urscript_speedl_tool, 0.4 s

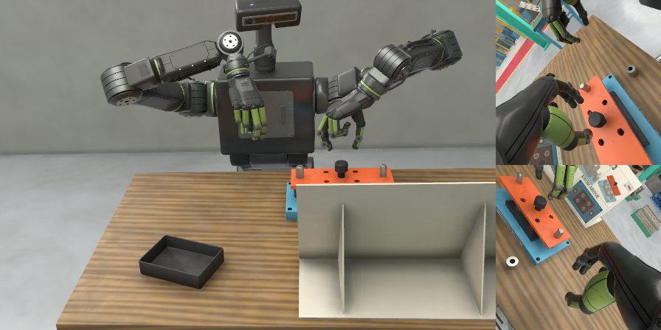R -19 615 1440, -1 100 1, 34 1 -94, 39, tips 15 20 124, 23 74 126, 6 74 125, -10 40 66, -21 39 60. L 190 617 1335, -3 99 -12, 100 2 -7, 46, tips 15 -16 124, 24 -77 125, 6 -77 125, -10 -40 66, -21 -39 60. Base. Camera 780, -3 44 90, 100 6 0

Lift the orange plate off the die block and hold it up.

speedl(in_tool([0.000, 0.000, 0.000, 0.00, 0.00, 0.00]), a=5) # right
rq_move(148) # right
set_thumb([0.000, 0.000, 0.000]) # right
set_index([0.000, 0.000, 0.000]) # right
set_middle([0.000, 0.000, 0.000]) # right
set_ring([0.000, 0.000, 0.000]) # right
set_little([0.000, 0.000, 0.000]) # right
speedl(in_tool([0.012, 0.000, 0.105, 0.00, 0.00, 0.00]), a=5) # left
rq_move(138) # left
set_thumb([0.000, 0.002, 0.000]) # left
set_index([0.000, 0.000, 0.000]) # left
set_middle([0.000, 0.000, 0.002]) # left
set_ring([0.000, 0.000, -0.004]) # left
set_little([0.002, 0.000, -0.001]) # left
set_base([0.000, 0.000, 0.000])
